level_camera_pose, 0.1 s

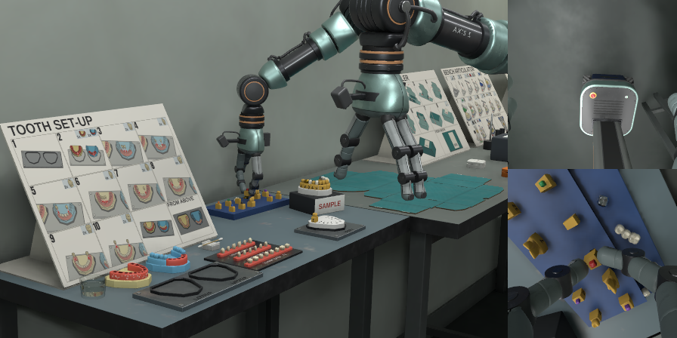R 0 429 1962, 0 100 0, -38 0 92, 52, tips 0 -12 144, 12 12 144, -12 102 129. L 174 233 1148, 0 100 0, -56 0 83, 126, tips 0 75 145, 12 -74 147, -12 -74 147. Base. Camera 1293, 0 19 98, 100 -2 0
R500607740500600500462500592052t500500500i500500500m500500500 L543558537500600500444500583126t500500500i500500500m500500500 B500500500

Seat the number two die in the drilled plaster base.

R500603740500600500461500592048t500502499i500497499
